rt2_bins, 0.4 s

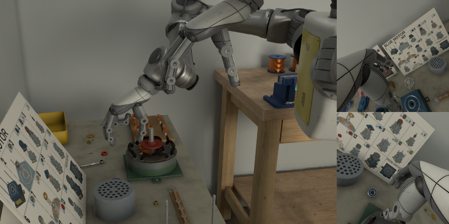R 586 78 123, 1 1 -100, 94 34 1, 58, tips 13 14 134, 26 88 136, 7 88 135, -11 43 71. L 368 351 375, 0 0 -100, -92 -39 0, 104, tips 9 10 133, 25 -112 135, 6 -113 135, -11 -113 131. Base. Camera 321 1020 566, 15 -92 -35, -99 -16 0

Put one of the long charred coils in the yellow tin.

0 96 77 139 128 128 128 80 127 126 128 128 130 128 128 131 128 128 128 128 128 128 128 128 128 128 0 128 128 128 128 128 128 128 128 128 128 128 128 128 128 128
